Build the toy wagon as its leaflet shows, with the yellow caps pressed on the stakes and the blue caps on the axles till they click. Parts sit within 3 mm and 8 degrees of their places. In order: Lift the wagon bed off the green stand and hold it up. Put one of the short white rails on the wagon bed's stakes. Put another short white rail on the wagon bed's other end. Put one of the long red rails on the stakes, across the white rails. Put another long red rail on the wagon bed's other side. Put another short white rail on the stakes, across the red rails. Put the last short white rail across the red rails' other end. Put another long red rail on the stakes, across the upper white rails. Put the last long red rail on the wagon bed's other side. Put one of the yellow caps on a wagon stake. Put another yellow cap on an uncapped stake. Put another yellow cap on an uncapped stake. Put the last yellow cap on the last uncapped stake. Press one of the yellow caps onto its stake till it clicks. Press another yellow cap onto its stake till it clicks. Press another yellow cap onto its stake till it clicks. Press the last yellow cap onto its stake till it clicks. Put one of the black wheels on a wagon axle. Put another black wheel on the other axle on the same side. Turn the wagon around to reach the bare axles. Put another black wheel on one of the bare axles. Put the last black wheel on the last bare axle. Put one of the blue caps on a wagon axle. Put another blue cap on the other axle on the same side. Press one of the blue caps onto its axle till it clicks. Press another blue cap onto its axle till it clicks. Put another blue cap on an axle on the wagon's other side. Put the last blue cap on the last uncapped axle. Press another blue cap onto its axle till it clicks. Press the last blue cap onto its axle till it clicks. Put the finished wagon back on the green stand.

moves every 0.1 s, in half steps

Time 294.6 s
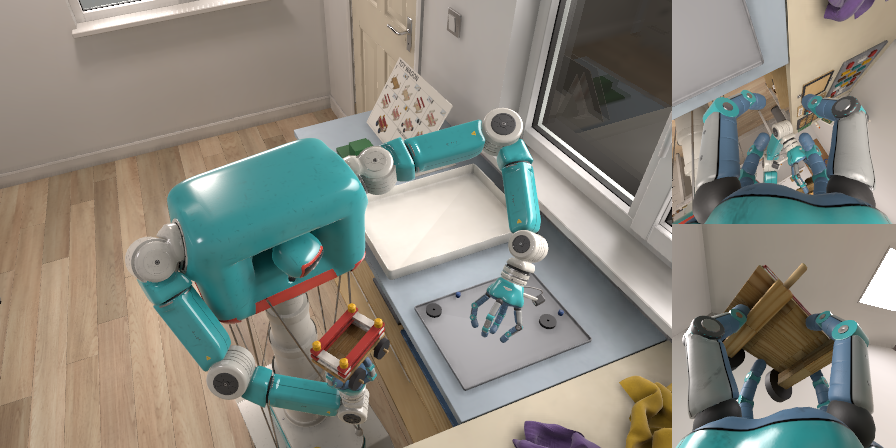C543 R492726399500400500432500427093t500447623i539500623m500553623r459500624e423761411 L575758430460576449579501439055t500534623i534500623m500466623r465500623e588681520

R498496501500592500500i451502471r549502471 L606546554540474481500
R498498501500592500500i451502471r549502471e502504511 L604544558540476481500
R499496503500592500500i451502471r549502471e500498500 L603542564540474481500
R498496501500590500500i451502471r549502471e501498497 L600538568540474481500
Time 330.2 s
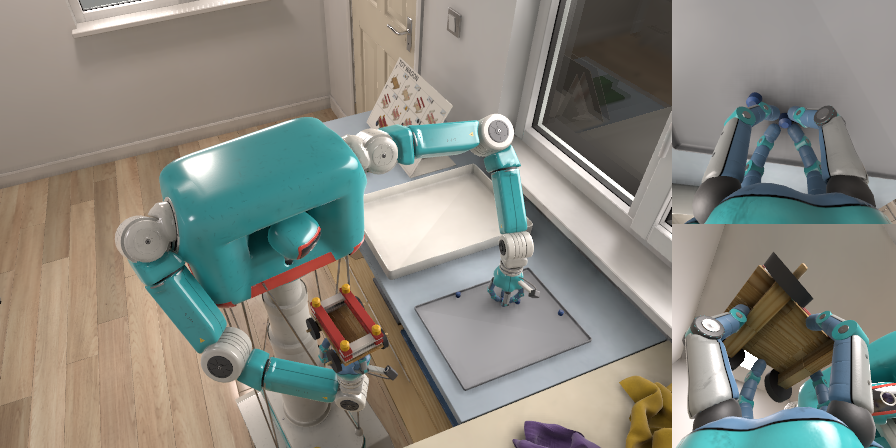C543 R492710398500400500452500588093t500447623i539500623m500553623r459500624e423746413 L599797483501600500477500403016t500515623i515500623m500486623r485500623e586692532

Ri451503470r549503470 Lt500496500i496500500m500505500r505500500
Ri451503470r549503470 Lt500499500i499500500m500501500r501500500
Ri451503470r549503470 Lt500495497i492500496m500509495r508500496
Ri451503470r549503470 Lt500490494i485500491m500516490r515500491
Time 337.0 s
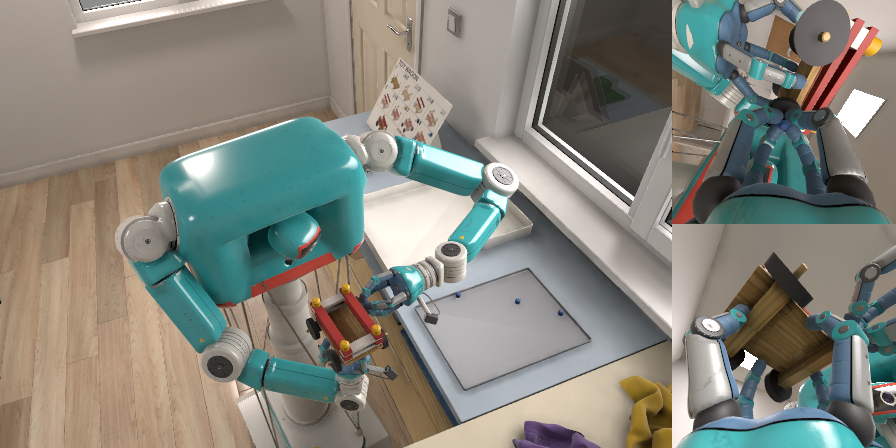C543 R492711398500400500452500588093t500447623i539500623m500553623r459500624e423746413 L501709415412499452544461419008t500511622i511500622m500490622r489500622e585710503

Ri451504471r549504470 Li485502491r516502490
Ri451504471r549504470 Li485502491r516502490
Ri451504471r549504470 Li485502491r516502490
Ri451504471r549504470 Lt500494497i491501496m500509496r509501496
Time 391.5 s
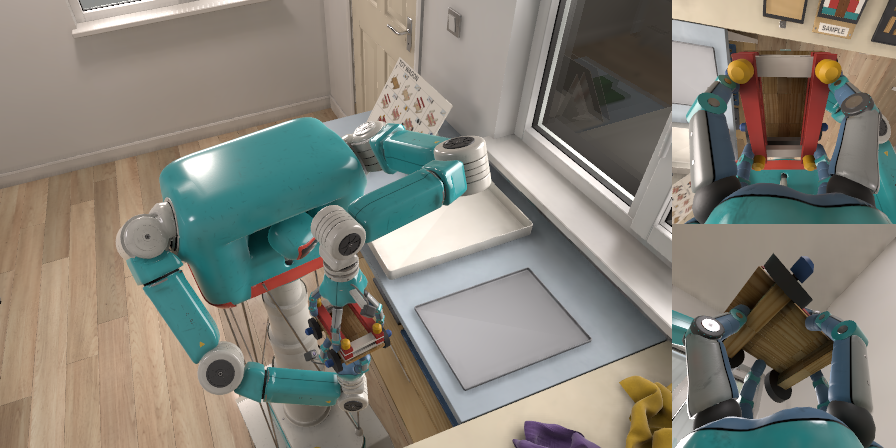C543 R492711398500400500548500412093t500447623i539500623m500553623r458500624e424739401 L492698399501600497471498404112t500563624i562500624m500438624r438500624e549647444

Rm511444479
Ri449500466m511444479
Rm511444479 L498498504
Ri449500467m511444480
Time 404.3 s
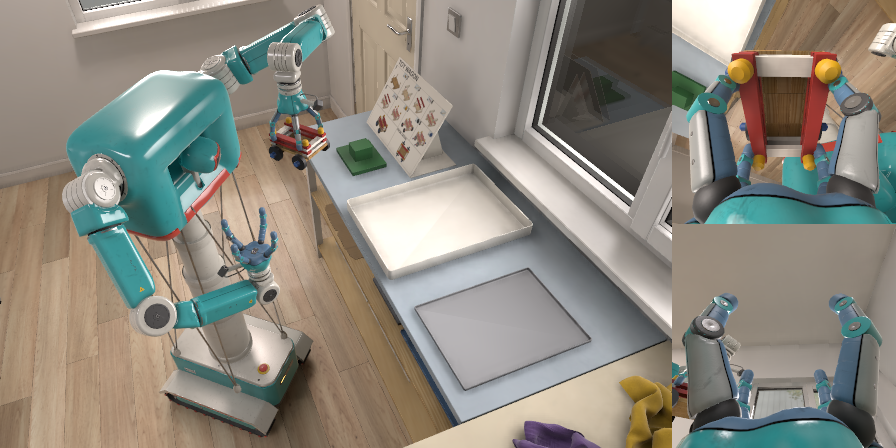C543 R434711475500400500593500462120t500433623i566500624m500566623r433500623e376742438 L462693551501600498513498401112t500563625i562500624m500438624r438500624e475650622

L552544585502520500500i479506501m499520502r523506501e487534593
L552546585500518498500i479506501m499520502r523506501e477528592
L548544589500518500500i479506501m499520502r523506501
L541544592502518500500i479506501m499519502r523506501
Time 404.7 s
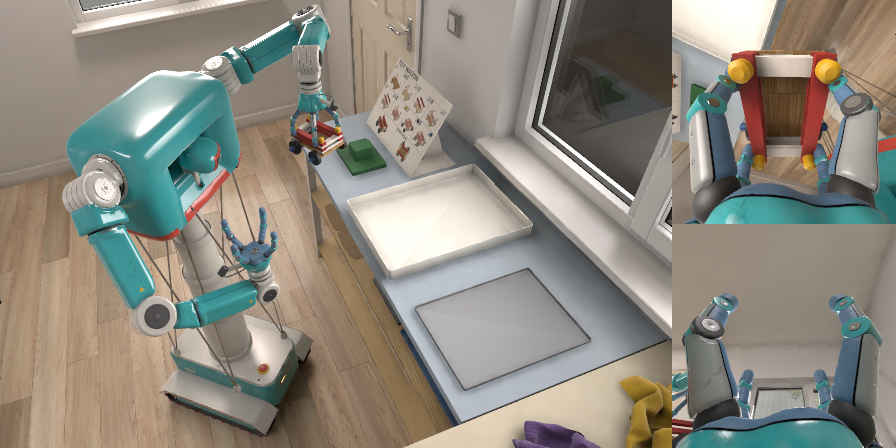C543 R434711475500400500593500462120t500433623i566500624m500566623r433500623e376742438 L474704569501600498499498400112t500563625i562500624m500438624r438500624e471657643

L537544594502516500500i479506501m499519502r523506501
L531544597500516500500i479506501m499519502r523506501
L525542599500514500500i479506501m499520502r523506501
L518544602502514500500i479506501m499520502r523506501
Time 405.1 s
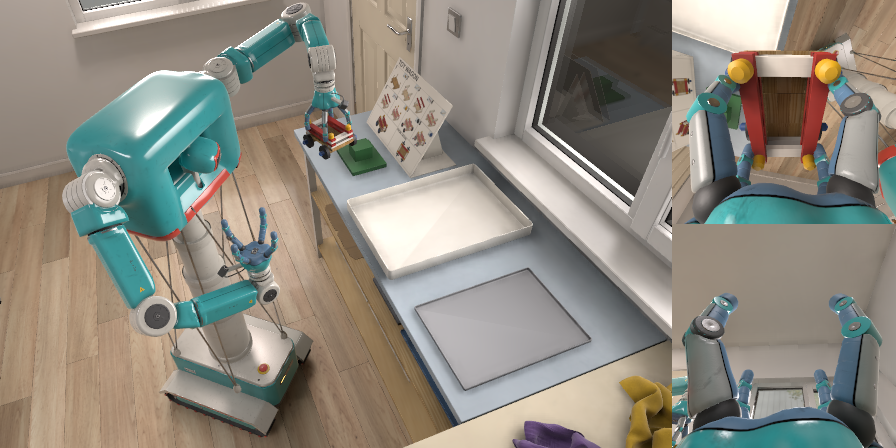C543 R434711475500400500593500462120t500433623i566500624m500566623r433500623e376742438 L481714590500600498487498401112t500563625i562500624m500438624r438500624e459661661

L513544600502516500500i479506501m499519502r523506501
L503546599500516500500i479506501m499519502r523506501
L491548598500514500500i479506501m499519502r523506501
L477550596502516498500i479506501m499519502r523506501
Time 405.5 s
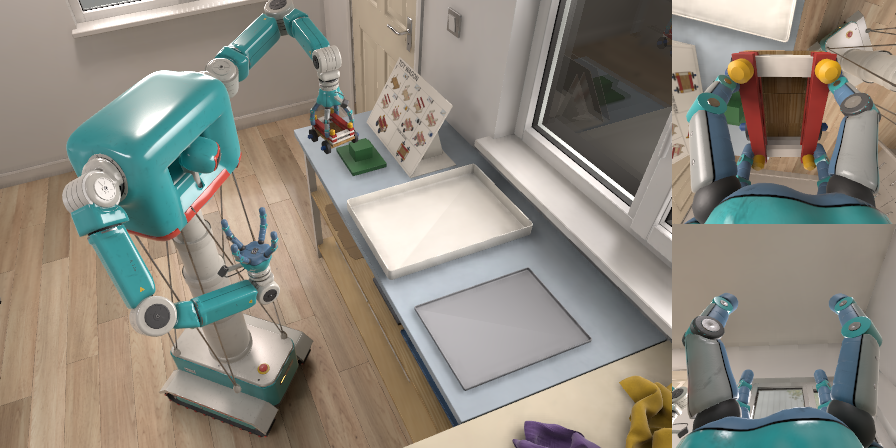C543 R434711475500400500593500462120t500433623i566500624m500566623r433500623e376742438 L482725612500600498476498403112t500563625i562500624m500438624r438500624e444660673

L467552593502516498500i479506501m499519502r523506501
L458554586500514500500i479506501m499519502r523506501
L450554582500514502500i479506501m499519502r523506501
L444554579500516500500i479506501m499519502r523506501
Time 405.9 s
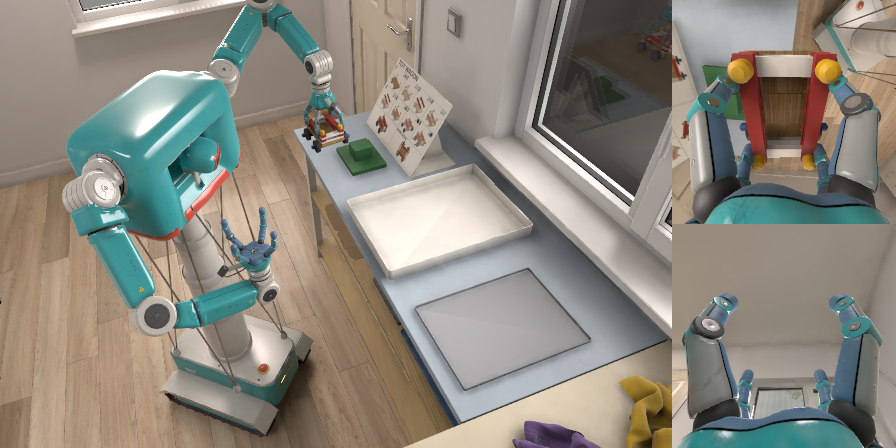C543 R434711475500400500593500462120t500433623i566500624m500566623r433500623e376742438 L474738631500600499465499406112t500563625i562500624m500438624r438500624e428654679

L443558575500514500500i479506501m499519502r523506501e447478507
L452568566502512500500i479506501m498519502r523506501e473494505
L465578549502510500500i479506501m498519502r523506501
L479572528i479506501m498519502r523506501
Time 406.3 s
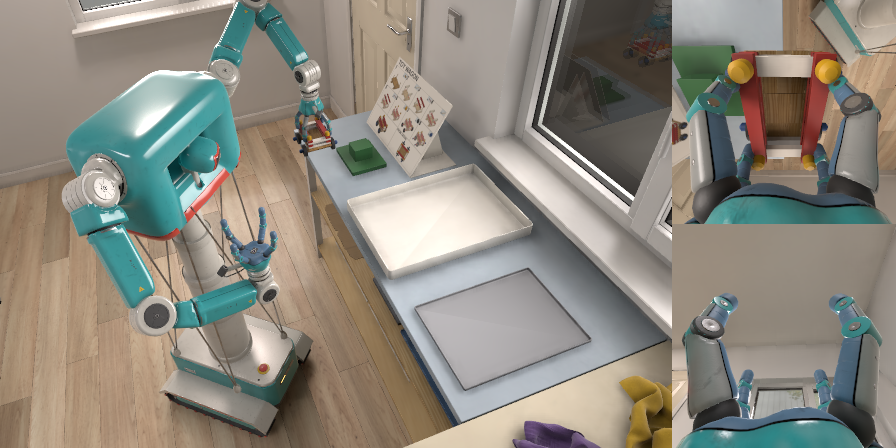C543 R434710475500400500593500462120t500433623i566500624m500566623r433500623e376742438 L464753645500600499456499410112t500563625i562500624m500438624r438500624e422652680

L491554509i478506501m498519502r523506501
L498528502i478506501m498519502r523506501
Li478506501m498519502r523506501
Li478506501m498519502r523506501
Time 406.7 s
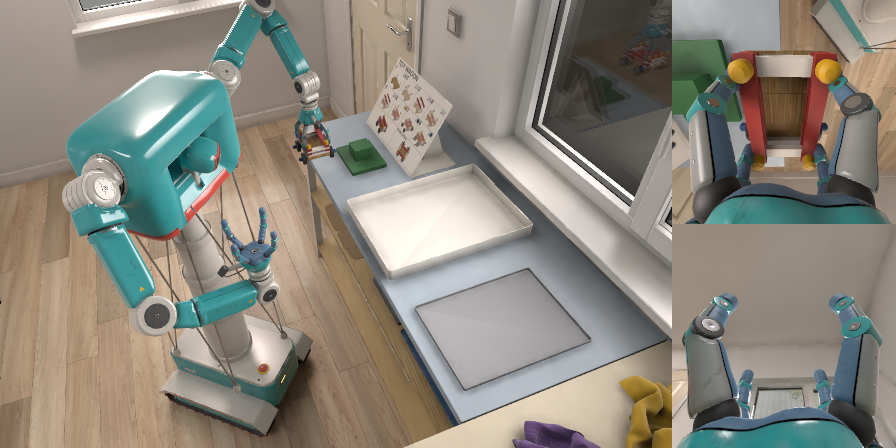C543 R434711475500400500593500462120t500433623i566500624m500566623r433500623e376742438 L463762646500600499456499410112t500563625i562500624m500438624r438500624e426655680

Li478506501m498519502r523506501
Li478506501m498519502r523506501
Li478506501m498519502r523506501
Li478506501m498519502r523506501
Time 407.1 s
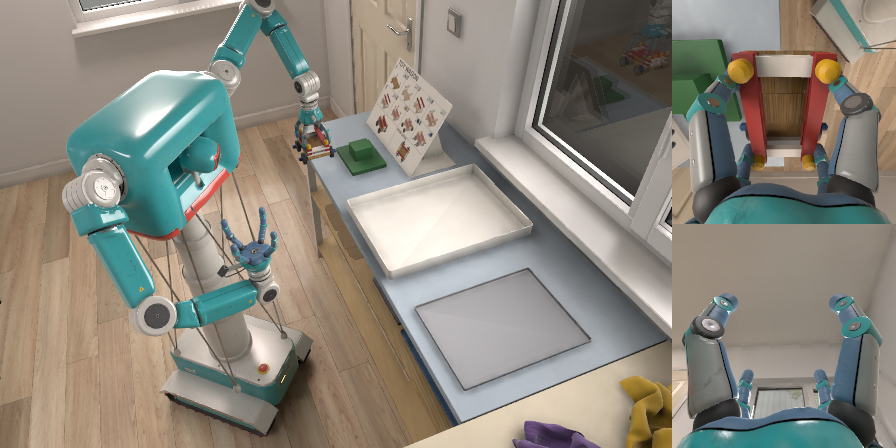C543 R434711475500400500593500462120t500433623i566500624m500566623r433500623e376742438 L463761646500600499456499410112t500563625i562500624m500438624r438500624e426655680

L500496500i478506501m498519502r523506501
Li478506501m498519502r523506501
Lt500488501i478506501m498519502r523506501
L500496500i478506501m498519502r523506501
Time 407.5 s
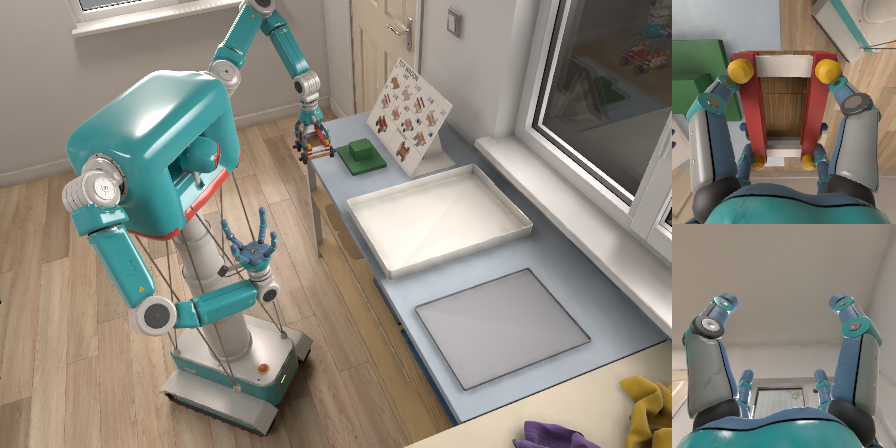C543 R434711475500400500593500462120t500433623i566500624m500566623r433500623e376742438 L463761646500600499456499410112t500563625i562500624m500438624r438500624e426655680

Li478506501m498519502r523506501
L514496503t500487502i478506502m498519502r523506501
L539498514502500502500i478506502m498519502r523506501
L568500525506500503500i478506502m498519502r523506501
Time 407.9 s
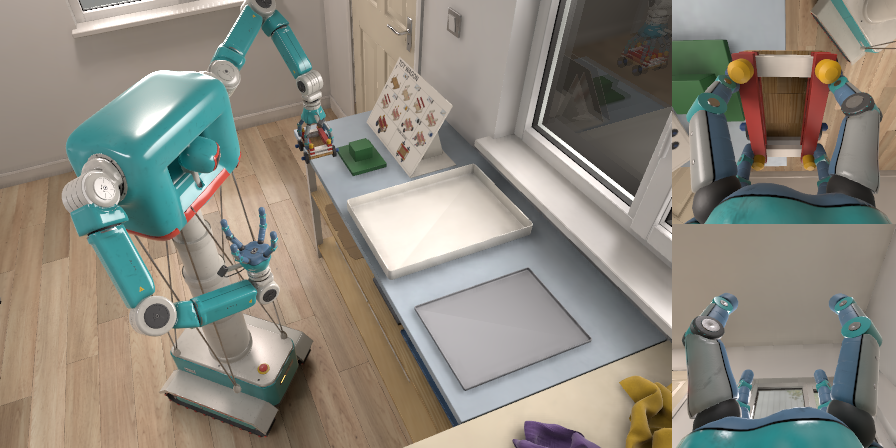C543 R434711475500400500593500462120t500433623i566500624m500566623r433500623e376742438 L467761647499600500456500410112t500563624i562500624m500438624r438500624e428656680

L589500531508498503500i478506501m498519502r523506501
L601500534508498503500i478506501m498519502r523506501
L605500536508498501500i478506501m498519502r523506501
L605500536508498501500i478506501m498519502r523506501
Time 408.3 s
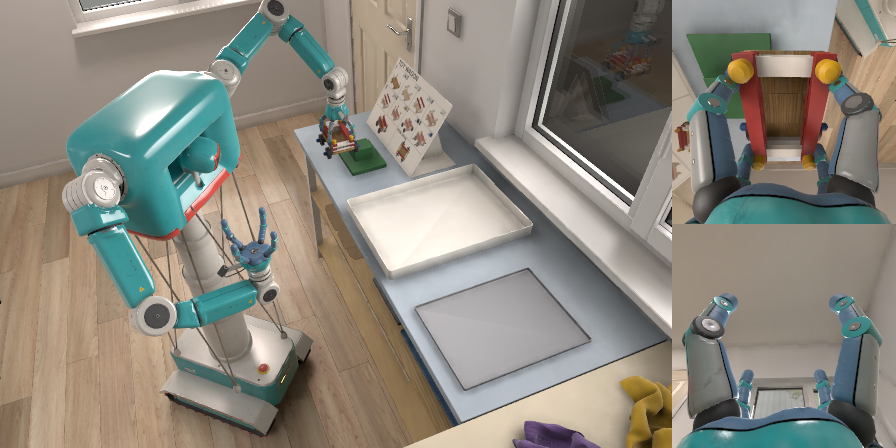C543 R434711475500400500593500462120t500433623i566500624m500566623r433500623e376742438 L488762654497600505457504410112t500563624i562500624m500438624r438500624e438664678

L601500536508498503500i478506501m498519502r523506501
L582506530508498501500i478506501m498519502r523506501
L554516521i478506501m498519502r523506501
L529526511i478506501m498519502r523506501
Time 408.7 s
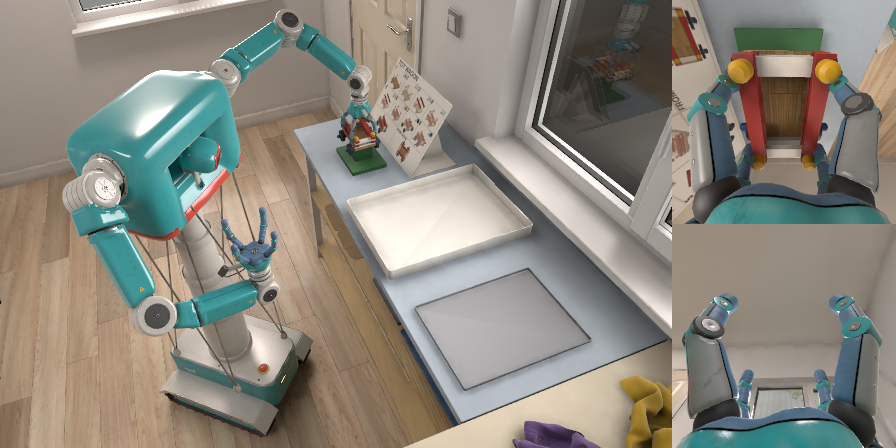C543 R434711475500400500593500462120t500433623i566500624m500566623r433500623e376742438 L506765661496599510458507410112t500563624i562500624m500438624r438500624e449672673

L510534505502500500500i478506501m498519502r523506501
L499528506i478506501m498519502r523506501
L495512512i478506501m498519502r523506501
L493502513494500497500i478506501m498519502r523506501
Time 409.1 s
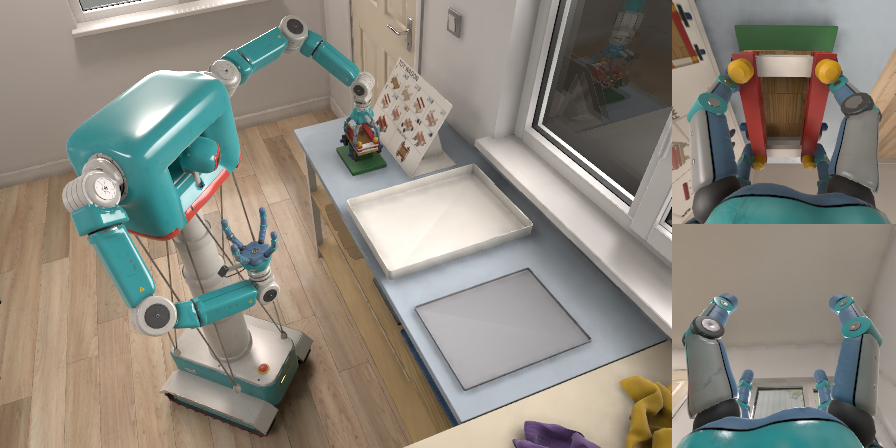C543 R434711475500400500593500462120t500433623i566500624m500566623r433500623e376742438 L507771662495599510458507410112t500563624i562500624m500438624r438500624e451676671

L491502515486500495500i478506501m498519502r523506501
L493506513485500493500i478506501m498519502r523506501
L495510510488500495500i478507501m498519502r523507501
L497512506492500497500i478507501m498519502r523507501
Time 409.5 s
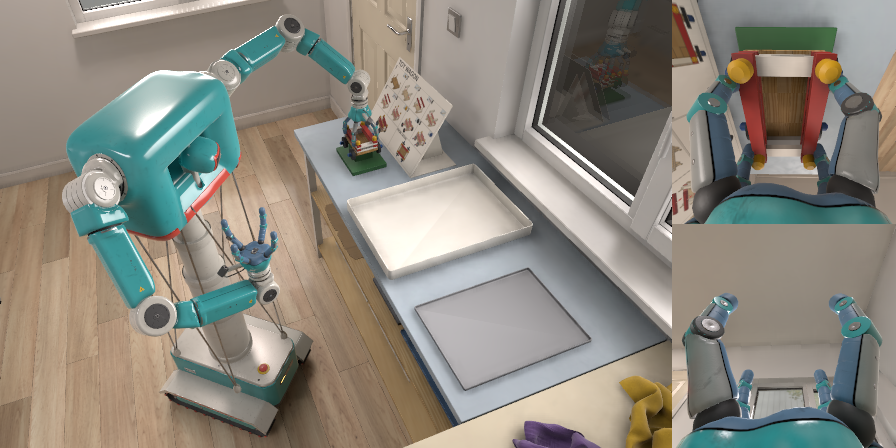C543 R434711475500400500593500462120t500433623i566500624m500566623r433500623e376742438 L506773664500600500458500409112t500563624i562500624m500438624r438500624e449676673

L498510502i478507501m498519502r523507501
L498506500i478507501m498519502r523507501
Lt500488501i478507501m498519502r523507501
Li478507501m498519502r523507501
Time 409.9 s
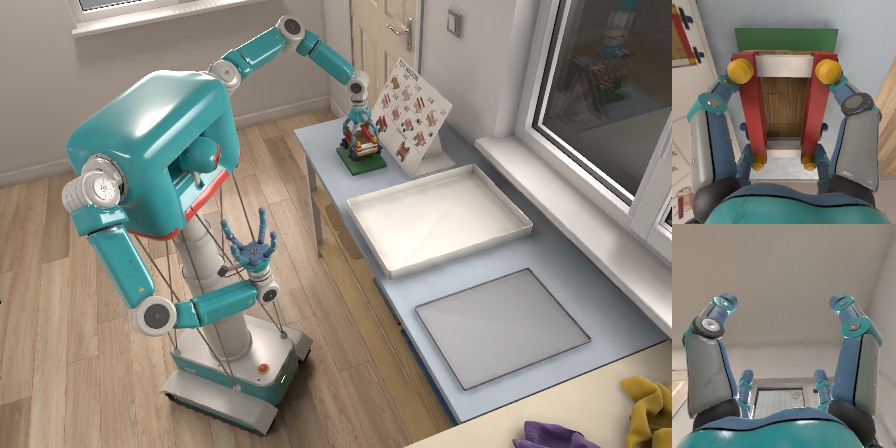C543 R434711475500400500593500462120t500433623i566500624m500566623r433500623e376742438 L506774664500600499458499409112t500563624i562500624m500438624r438500624e449677673

Lt500487502i478507502m498519502r523507502
Li478507502m498518502r523507502
Li478507502m498518502r523507502
L500498500i478507502m498518502r524507502
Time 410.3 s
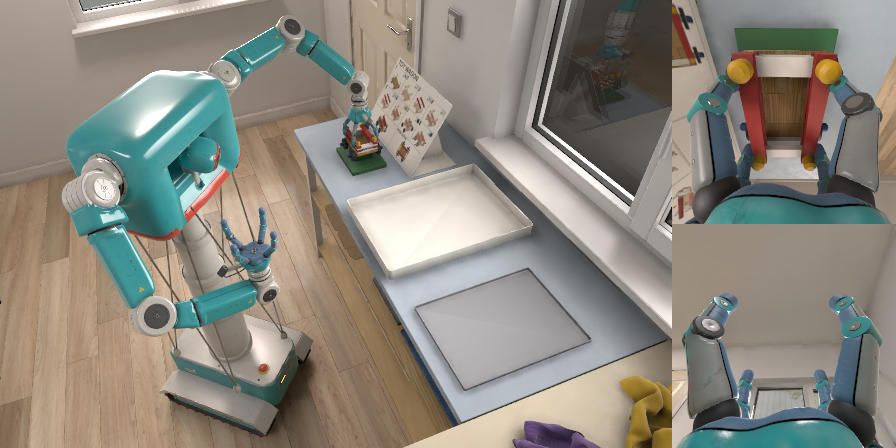C543 R434711475500400500593500462120t500433623i566500624m500566623r433500623e376742438 L506774664500600499458499409112t500563624i562500624m500438624r438500624e449677673

Li478507501m498518502r524507501
Li478507501m498518502r523507501
Lt500488501i478507501m498518502r523507501
L500496500i478507501m498518502r523507501
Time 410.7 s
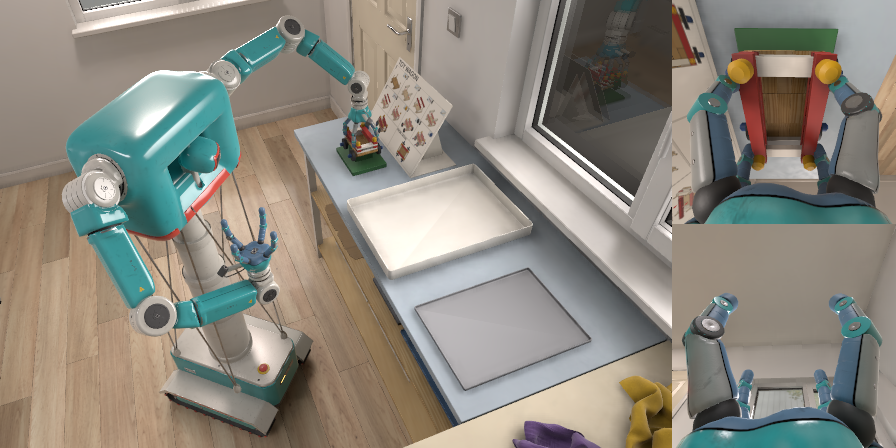C543 R434711475500400500593500462120t500433623i566500624m500566623r433500623e376742438 L506774664500600499458499409112t500563624i562500624m500438624r438500624e449677673

Li478507501m498518502r523507501
Li478507501m498518502r523507501
Li479507501m498518502r523507501
L498498500t500491502i485503502m499513502r516503502
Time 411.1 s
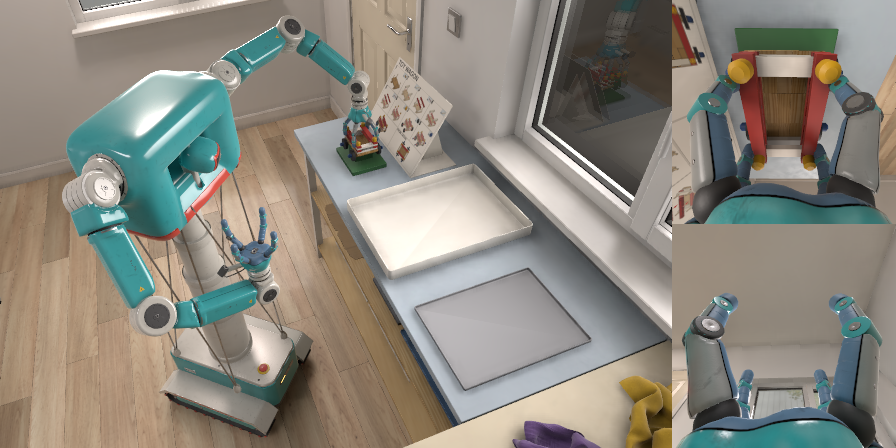C543 R434711475500400500593500462120t500433623i566500624m500566623r433500623e376742438 L506774664500600499458499409112t500563624i562500624m500438624r438500624e449676673

Lt500498501i496501501m500504501r505501501
Lt500501500i501500500m500499500r499500500
Lt500502500i502500500m500498500r498500500
Lt500503500i503500500m500497500r497500500
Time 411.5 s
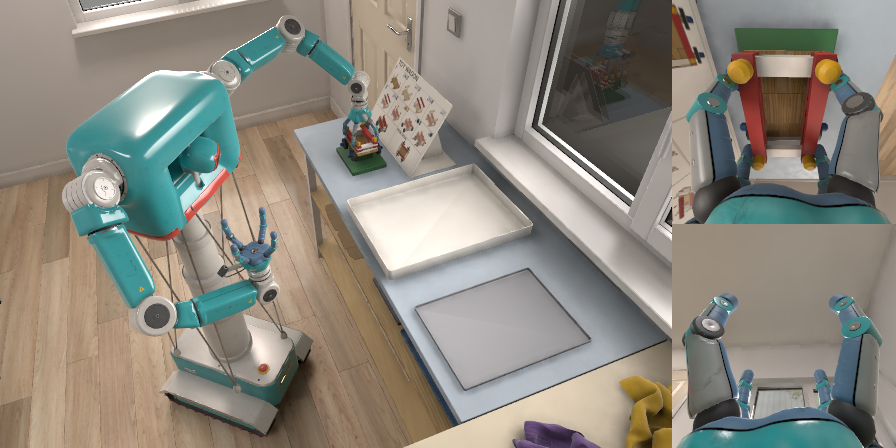C543 R434711475500400500593500462120t500433623i566500624m500566623r433500623e376742438 L506774664500600499458499409116t500565624i564500624m500436624r436500624e449676673

Lt500505500i504500501m500496501r496500501
Lt500508499i508500500m500493500r492500500
Lt500506499
Lt500503499m500497499r497500499
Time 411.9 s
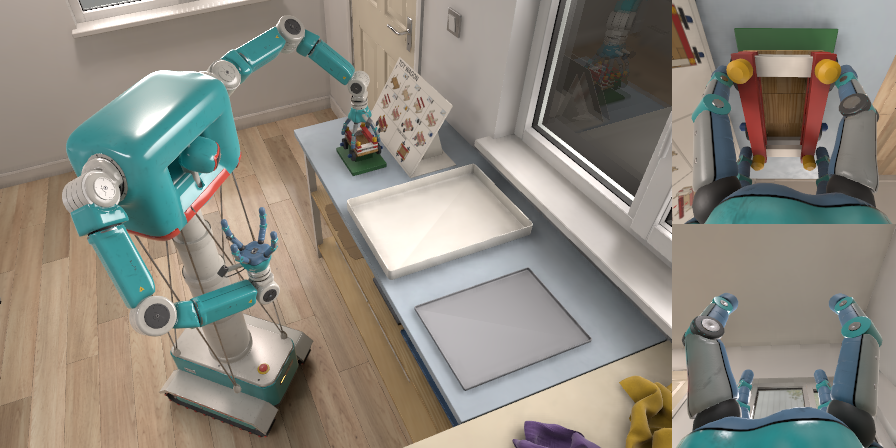C543 R434711475500400500593500462120t500433623i566500624m500566623r433500623e376742438 L506774664500600499458499409126t500573623i572500624m500428624r428500624e449676673

hold
L500492500
L498474500
L498450500r499500500
